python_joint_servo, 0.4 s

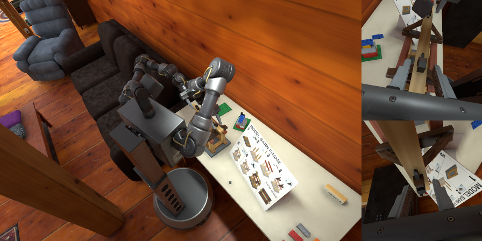R joints 129 -3 -122 130 -68 35 -52, 341 -190 1048, -12 -55 -83, 98 -22 0, 41. L joints 89 41 -92 127 -34 12 -101, 387 24 1050, -18 -80 -57, -98 22 -1, 41. Torso joints 744. Base. Camera -239 -710 2105, 35 53 -77, 68 -71 -19
right.servo_j([2.250, -0.046, -2.125, 2.277, -1.190, 0.619, -0.907])
right.gripper.move(0.041)
left.servo_j([1.556, 0.708, -1.609, 2.222, -0.601, 0.202, -1.769])
left.gripper.move(0.041)
torso.move(0.744)
base.move(0.000, 0.000, 0.000)

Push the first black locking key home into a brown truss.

right.servo_j([2.288, -0.043, -2.101, 2.267, -1.199, 0.665, -0.926])
left.servo_j([1.579, 0.728, -1.595, 2.232, -0.610, 0.228, -1.749])
